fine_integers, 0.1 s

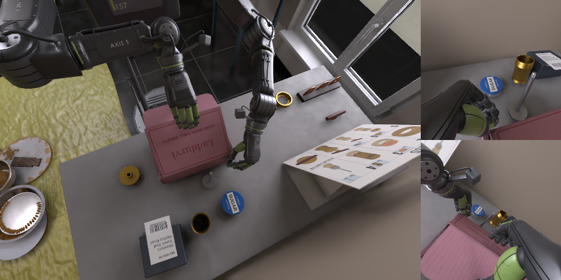R 467 40 192, 9 0 -100, 100 -3 9, 76, tips 15 1 124, 21 92 126, 3 92 125, -12 93 121, -28 94 108. L 640 123 72, -1 -61 -79, -100 0 2, 0, tips 15 -41 124, 21 -51 126, 4 -49 125, -12 -51 122, -28 -52 110. Base. Camera 769 -40 721, -33 18 -92, 38 93 5
46736,3983,19195,22039,21449,1034,7625,1482,59,12407,2101,9191,12565,347,9178,12508,-1243,9261,12143,-2776,9378,10755,64046,12326,7220,18434,-18338,6081,0,1479,-4110,12403,2124,-5107,12559,395,-4931,12510,-1243,-5132,12198,-2770,-5250,10951,0,0,0

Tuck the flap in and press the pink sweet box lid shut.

47332,3961,17646,20962,20411,2866,7565,1500,160,12415,2098,9157,12563,350,9144,12510,-1238,9203,12134,-2766,9329,10762,64046,12345,7268,18425,-18347,6084,0,1533,-4464,12295,2105,-4804,12450,401,-4892,12493,-1244,-5167,12197,-2763,-5245,10952,-4,-1,0
